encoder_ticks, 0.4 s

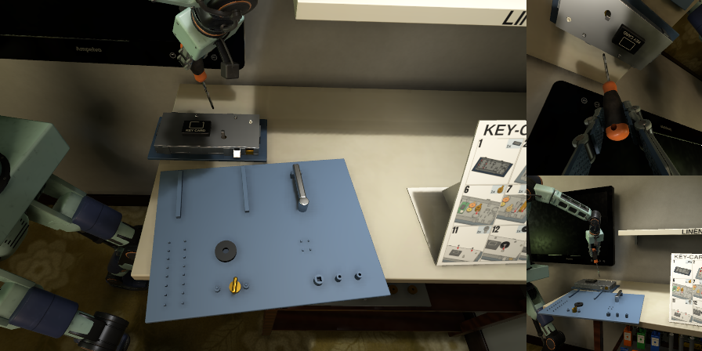R joints 23 40 64 101 7 61 66, 356 336 237, -42 52 -74, -60 -78 -20, 32. Torso joints 309. Base. Camera 582 -216 613, -7 59 -81, 99 16 3
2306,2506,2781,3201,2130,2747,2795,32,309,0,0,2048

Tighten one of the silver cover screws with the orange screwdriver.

2251,2467,2743,3224,2186,2732,2956,0,309,0,0,2048
